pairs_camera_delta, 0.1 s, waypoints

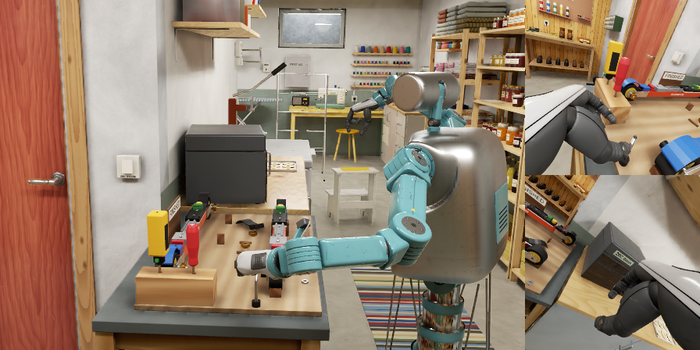R 361 -173 2147, -18 95 26, -93 -25 26, 21, tips 15 22 125, 15 72 126, 6 44 74. L -16 222 1287, 4 40 92, 100 3 -5, 23, tips 15 -20 124, 15 -74 125, 6 -44 74. Base. Camera 1495, 1 -98 -21

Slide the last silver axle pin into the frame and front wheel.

R: position x=+0 y=+0 z=+0 grip=+1 thumb thumb_x=+0 thumb_y=+0 thumb_z=+0 index index_x=+0 index_y=+0 index_z=-1 middle middle_x=+0 middle_y=+0 middle_z=+0 | L: position x=-2 y=+72 z=+10 rotation rx=+7.4 ry=+0.2 rz=-0.5 grip=+1 thumb thumb_x=+0 thumb_y=+0 thumb_z=+0 index index_x=+0 index_y=+0 index_z=+0 middle middle_x=+0 middle_y=+0 middle_z=+0 | base forward=+0 left=+0 turn_left=+0.0
